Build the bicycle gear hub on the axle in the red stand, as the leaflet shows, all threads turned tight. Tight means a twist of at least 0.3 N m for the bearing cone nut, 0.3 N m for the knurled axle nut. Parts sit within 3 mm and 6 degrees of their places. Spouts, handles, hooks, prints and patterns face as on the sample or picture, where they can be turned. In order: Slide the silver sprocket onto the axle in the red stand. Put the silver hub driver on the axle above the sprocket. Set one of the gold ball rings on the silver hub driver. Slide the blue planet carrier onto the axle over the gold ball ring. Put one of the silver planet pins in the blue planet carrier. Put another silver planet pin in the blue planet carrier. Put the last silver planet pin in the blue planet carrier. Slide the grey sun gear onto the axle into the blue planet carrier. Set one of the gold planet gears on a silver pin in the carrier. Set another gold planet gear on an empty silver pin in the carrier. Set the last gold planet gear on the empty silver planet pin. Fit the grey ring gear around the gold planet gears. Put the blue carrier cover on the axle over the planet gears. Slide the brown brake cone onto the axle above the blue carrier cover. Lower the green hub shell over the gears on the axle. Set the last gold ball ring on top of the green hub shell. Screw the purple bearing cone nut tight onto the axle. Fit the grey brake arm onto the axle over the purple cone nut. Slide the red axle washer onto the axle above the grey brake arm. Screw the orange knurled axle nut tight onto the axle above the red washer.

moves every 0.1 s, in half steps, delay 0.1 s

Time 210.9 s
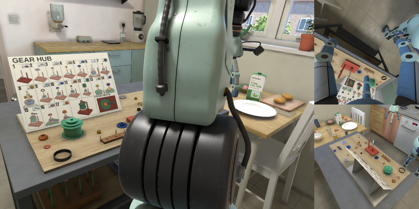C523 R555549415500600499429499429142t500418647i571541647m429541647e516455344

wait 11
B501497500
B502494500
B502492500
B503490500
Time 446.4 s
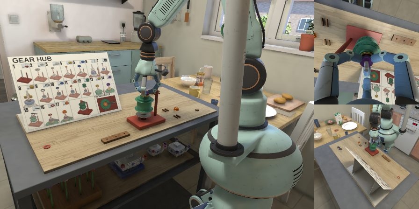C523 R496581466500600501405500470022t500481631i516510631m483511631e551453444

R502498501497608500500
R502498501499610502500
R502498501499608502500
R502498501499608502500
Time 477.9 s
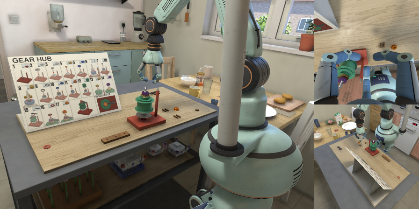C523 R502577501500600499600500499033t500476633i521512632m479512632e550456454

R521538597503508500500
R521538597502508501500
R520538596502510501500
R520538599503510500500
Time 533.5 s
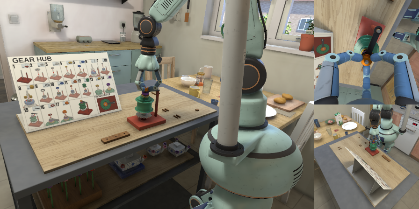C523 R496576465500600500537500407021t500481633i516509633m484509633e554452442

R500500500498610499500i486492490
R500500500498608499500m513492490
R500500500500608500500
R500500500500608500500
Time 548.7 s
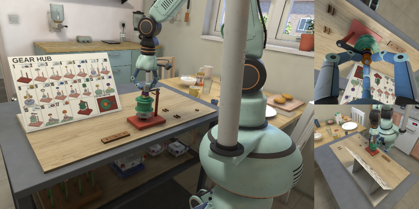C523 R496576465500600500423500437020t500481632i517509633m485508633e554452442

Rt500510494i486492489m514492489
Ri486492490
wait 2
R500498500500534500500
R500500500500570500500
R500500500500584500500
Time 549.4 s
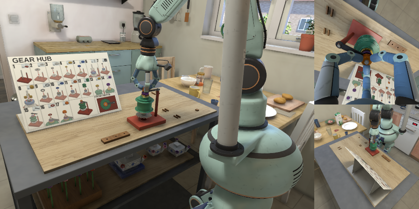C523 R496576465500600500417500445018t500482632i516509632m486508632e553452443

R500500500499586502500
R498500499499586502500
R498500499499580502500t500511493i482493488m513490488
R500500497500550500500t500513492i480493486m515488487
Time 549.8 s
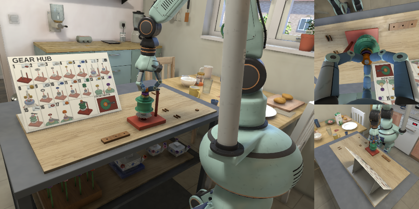C523 R496576466500600500400500505018t500482632i517507632m488509632e553452443

R498500496500518500500t500514491i478493484m515486485
hold
Rm515485485
R497500497500502500500t500516489i475492481m518483482
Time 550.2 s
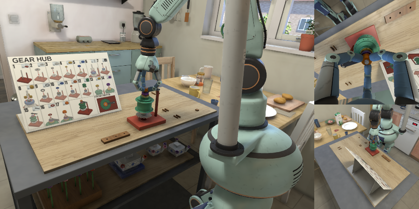C523 R496576466500600500404500527019t500482632i517506632m488510632e553452443

R498500499500516500500t500518487i473491478m519482479
R498500499500530500500m520481478
R498500499499534502500i473491477
R497500500499534502500t500519486
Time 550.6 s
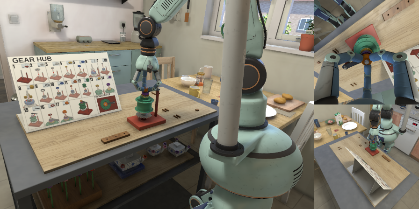C523 R496576466500600500408500540019t500482632i517506632m488510632e553452443

R497500500500522500500
Ri472492477m519480478
hold
hold
R497500500500526500500i471493477m518479478
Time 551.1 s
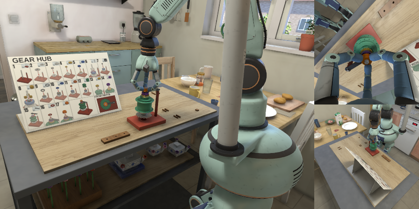C523 R496576466500600500414500551019t500482632i518506632m488511632e553452443

R499500502499548502500
R499500502499536502500
Ri471494476m517478478
hold
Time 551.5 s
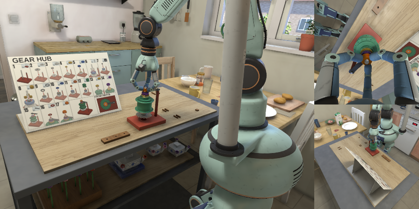C523 R496576466500600500427500568019t500482632i518506632m489511632e554452443

hold
R497500500500526500500
R500500500500548500500i470495476m516476478
R499500502500538500500
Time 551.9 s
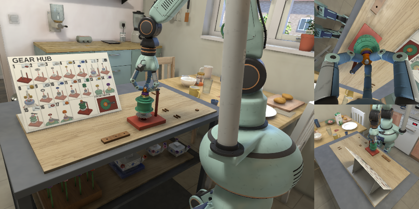C523 R496576466500600500432500574019t500482632i517506632m489511632e553452443

hold
hold
Rt501519486i470497476m516474477
Rt500515490i475495482m515479483
Rt500505497i491498496m506493496
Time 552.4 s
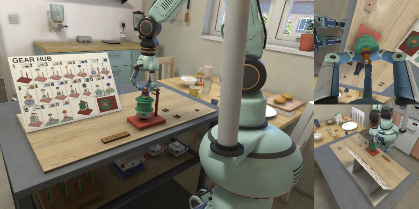C523 R496576466500600500444500583019t500482632i517505632m488511632e553452443

Rt500499500i501500500m499500500
R500500500t500497500i503502500m497502500
Rt500495500i504504500m495503500
Rt500495500i503506500m492502500
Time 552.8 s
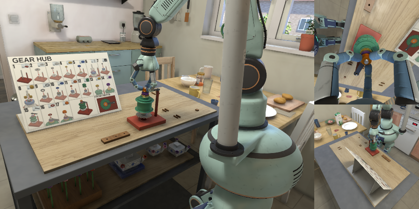C523 R496576466500600500445500584023t500479632i519505632m487512632e554452443

Rt500497500i501505500m493500500
Rt500499500i500504501m495499501
Rt500501500
hold
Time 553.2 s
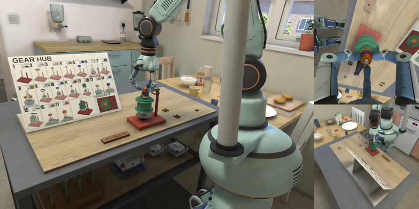C523 R496576466500600500445500584032t500476632i521511633m480513633e554452443

Ri499501500m500499500
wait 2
R500490500t500491502i510506504m490506504
R500474500t500487506i513507507m487507507
R504452498
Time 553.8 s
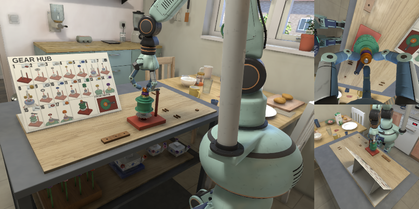C523 R496575466500600500445500584039t500472634i524514635m476514635e554452442

R509434495i506503503
R524422489m498501501
R541420482
R550430476
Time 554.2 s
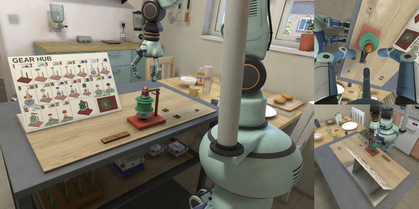C523 R499560464500600500445500584058t500464639i533519639m467519640e565449438

R550448476
R538464482t500499500
R523482488t500498501
R511492493
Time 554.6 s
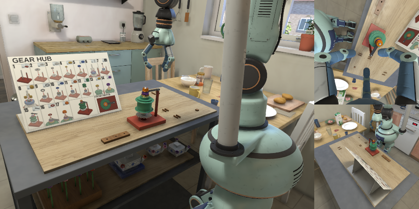C523 R509549460499600500445500584059t500463639i533519639m467519640e580447431

Rt500499501
R500500500
hold
hold
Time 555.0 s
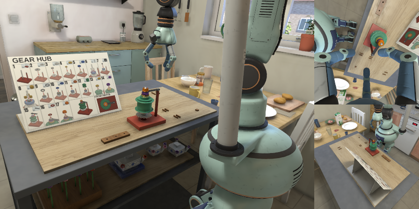C523 R510549459500600500445500584060t500462640i533519639m467519640e582447430

hold
hold
hold
hold
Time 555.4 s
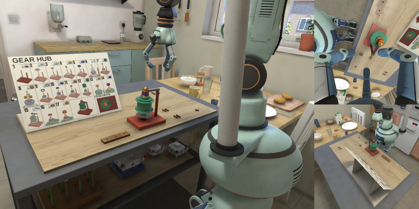C523 R510549459500600500445500584060t500462640i533519639m467519640e582447430

done
